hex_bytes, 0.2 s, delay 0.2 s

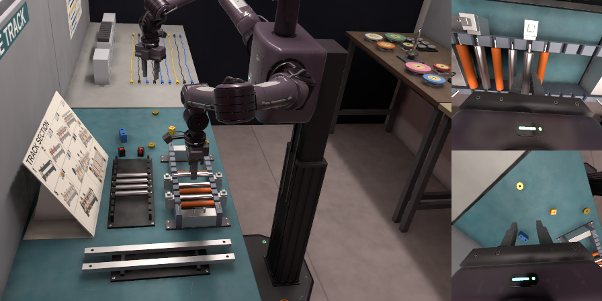R -244 679 1594, 0 100 0, 94 0 -35, 40. L -40 824 1145, 0 100 0, -17 0 99, 17. Base. Camera 898, 4 53 84, 100 -8 0

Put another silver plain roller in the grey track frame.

7FE7FD802800800800A32805800822800800800B5E800800800
